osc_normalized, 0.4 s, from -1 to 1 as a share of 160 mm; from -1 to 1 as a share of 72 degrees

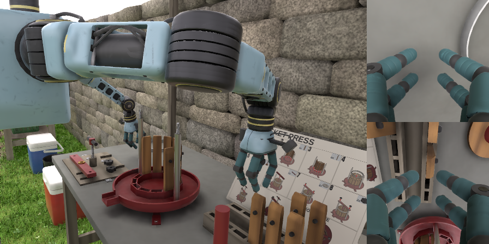R 473 -362 207, 0 1 -100, -100 -7 0, 20, tips 19 -18 131, 19 18 131, -19 18 131, -19 -18 131. L 552 471 65, 25 7 -97, 93 25 26, 26, tips 19 21 131, 19 -21 131, -19 -21 131, -19 21 131. Base. Camera -33 -768 493, 56 80 -22, 82 -57 3

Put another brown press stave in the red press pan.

[-0.006, -0.041, -0.008, -0.002, -0.002, -0.019, 0.64, 0.000, 0.000, 0.000, 0.000, 0.000, 0.000, 0.000, 0.000, 0.000, 0.000, 0.000, 0.000, 0.000, 0.000, 0.000, 0.000, 0.000, 0.000, 0.54, 0.000, 0.000, 0.000, 0.000, 0.000, 0.000, 0.000, 0.000, 0.000, 0.000, 0.000, 0.000, 0.000, 0.000, 0.000]
